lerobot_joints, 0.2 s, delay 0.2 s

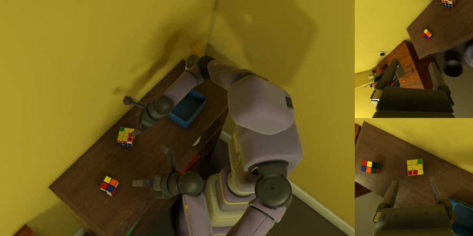R joints 34 52 -47 114 -149 76 62, 396 -203 1007, 54 -6 -84, -19 -98 -5, 68. L joints 73 50 -60 134 56 -84 -13, 369 80 1179, 63 -28 -72, -77 -11 -63, 68. Torso joints 497. Camera 367 410 2242, -9 -45 -89, -99 9 5
{"right_j1.pos": 33.8, "right_j2.pos": 52.0, "right_j3.pos": -47.0, "right_j4.pos": 114.2, "right_j5.pos": -149.3, "right_j6.pos": 76.2, "right_j7.pos": 61.6, "right_grip.pos": 100, "left_j1.pos": 72.7, "left_j2.pos": 50.1, "left_j3.pos": -59.6, "left_j4.pos": 134.1, "left_j5.pos": 56.0, "left_j6.pos": -83.5, "left_j7.pos": -12.6, "left_grip.pos": 100, "t1.pos": 496.6}

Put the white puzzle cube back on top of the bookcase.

{"done": true}
